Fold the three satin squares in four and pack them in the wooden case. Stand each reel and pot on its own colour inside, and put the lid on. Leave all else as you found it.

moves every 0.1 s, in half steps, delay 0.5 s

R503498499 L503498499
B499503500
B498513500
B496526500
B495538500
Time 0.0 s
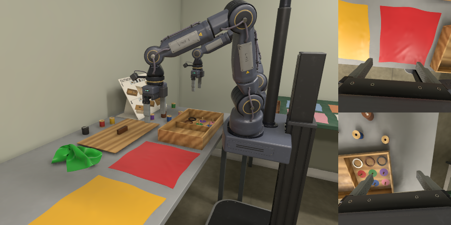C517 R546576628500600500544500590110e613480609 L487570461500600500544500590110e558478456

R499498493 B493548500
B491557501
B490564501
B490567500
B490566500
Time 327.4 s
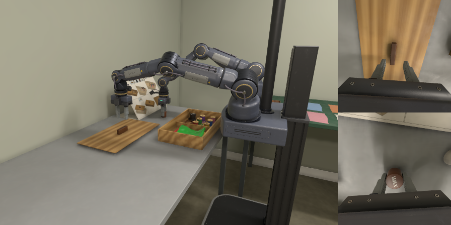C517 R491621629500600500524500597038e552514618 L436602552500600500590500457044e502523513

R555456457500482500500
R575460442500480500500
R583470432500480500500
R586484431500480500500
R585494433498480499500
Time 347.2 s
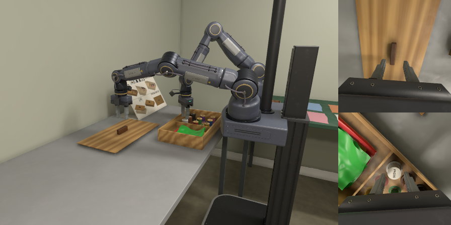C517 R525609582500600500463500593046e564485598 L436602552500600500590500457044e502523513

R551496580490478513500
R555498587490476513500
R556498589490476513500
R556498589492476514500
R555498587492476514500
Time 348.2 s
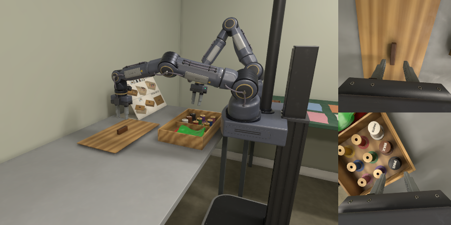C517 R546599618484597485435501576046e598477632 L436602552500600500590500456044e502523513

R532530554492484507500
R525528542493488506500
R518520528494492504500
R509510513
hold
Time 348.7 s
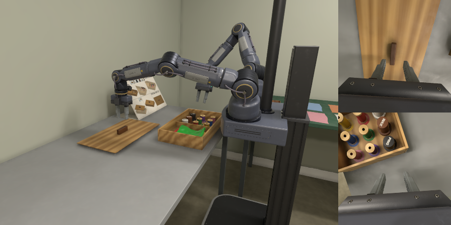C517 R556600637479594473422500563046e617484646 L436602552500600500590500457044e502524513

hold
hold
hold
R499498497
R500498496
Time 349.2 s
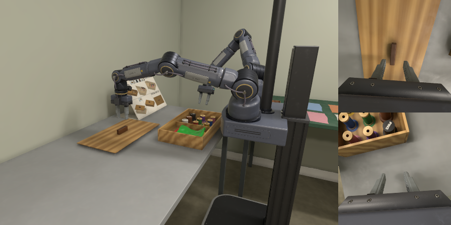C517 R561606645477591466418500557046e624492654 L436602552500600500590500456044e502524513

hold
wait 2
L501510498500500500494
L500522500
L498536499
L496544500
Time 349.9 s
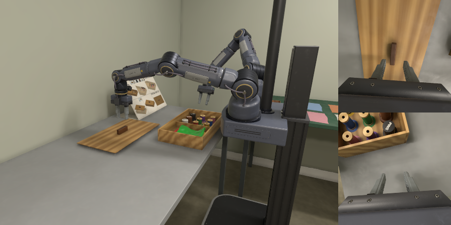C517 R561606645477591467418500557046e624492654 L436602552500600500590500456044e502524513

L496546500500500500496
L498542499
L501538498
L501534498
L501530498
L501526498
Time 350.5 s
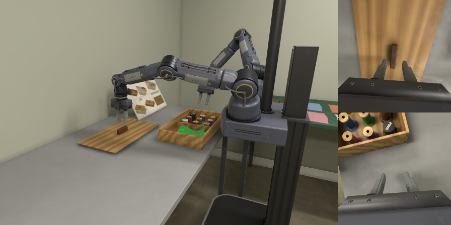C517 R561606645477591467418500557046e624492654 L435609552500600500590500456038e501529514

L503520497
L503512499
L503506499
L503502499
hold
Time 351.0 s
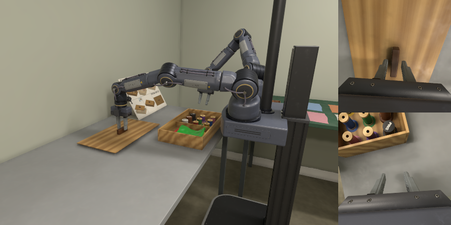C517 R561606645477591467418500557046e624492654 L435618553500600500590500456034e500536516

hold
L501498498500500500466
hold
L503498499
hold
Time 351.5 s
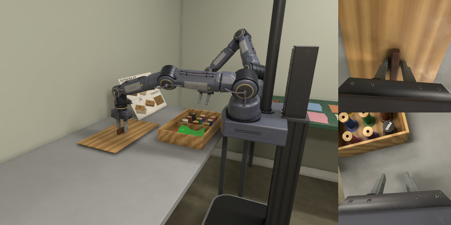C517 R561606645477591467418500557046e624492654 L435622553500600500590500456034e500539517

hold
hold
hold
hold
L503490497
L503482497
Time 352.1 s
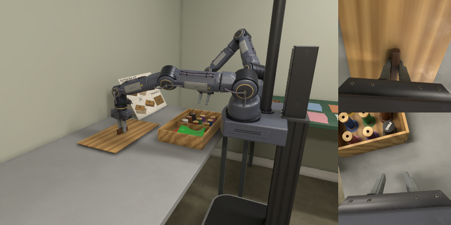C517 R561606645477591467418500557046e624492654 L435622553500600500590500456018e500539517

L502468495
L502458495
L506450492
L513448491
L525446483
L537448477
L544450472
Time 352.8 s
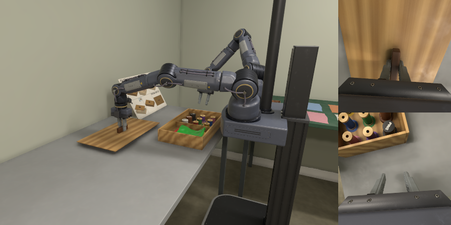C517 R561606645477591467418500557046e624492654 L435619552500600500590500456018e500536516

L550456472
L561462473
L571468473
L578472474
L581476475501502498500
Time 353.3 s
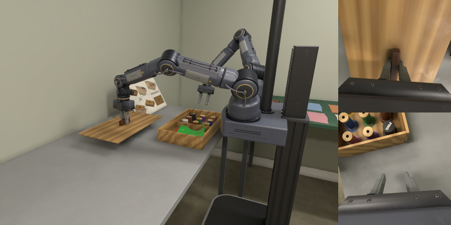C517 R561606645477591467418500557046e624492654 L440607549500600500590500457018e502521509

L581482482
L578490487
L580494499e524466487
L583496507
L587494517
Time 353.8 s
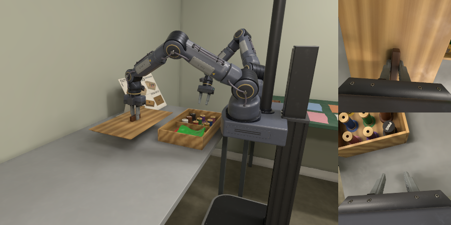C517 R561606645477591467418500557046e624492654 L457599542499600500590500457018e508502498

L593496522
L593494531
L592496535
L592496540
L590496539
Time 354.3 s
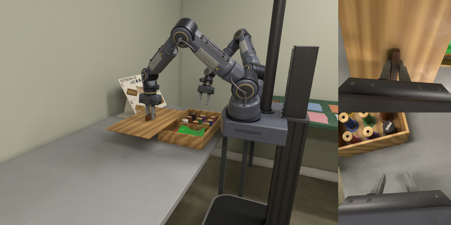C517 R561606645477591467418500557046e624492654 L478598541500600500590500456018e516490493

L589494541
L586496539
L580496536
L574496531
L565496525
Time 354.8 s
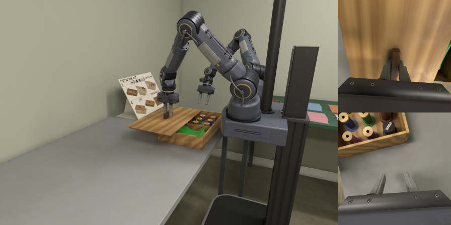C517 R561606645477591467418500557046e624492654 L502598550500600500590500456018e522483499

L559498520
L551500514
L548506511
L542510510
L536512508
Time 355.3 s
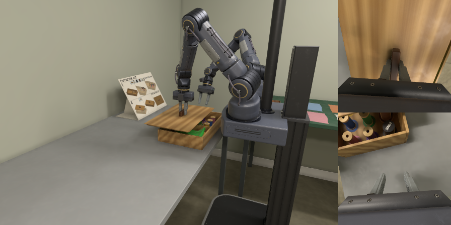C517 R561606645477591467418500557046e624492654 L522598560500600500590500456018e528479509

L528510506
L521508503
L512502499
hold
hold
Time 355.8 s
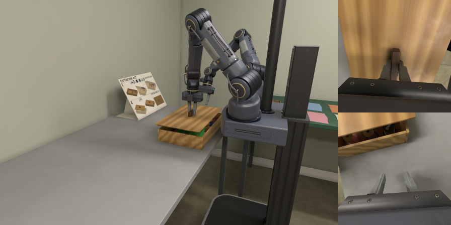C517 R561606645477591467418500557046e624492654 L534600564500600500590500456018e532478517

hold
hold
hold
L499496497
hold
hold
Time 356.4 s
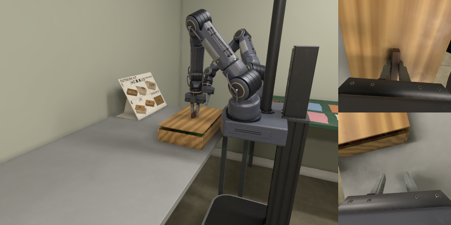C517 R561606645477591467418500557046e624492654 L538602565500600500590500456018e533479520

hold
L501498498
L501500498
L500502500500498500500
L500502500
L500504500
L501504498499500502500
L501502498
L501502498
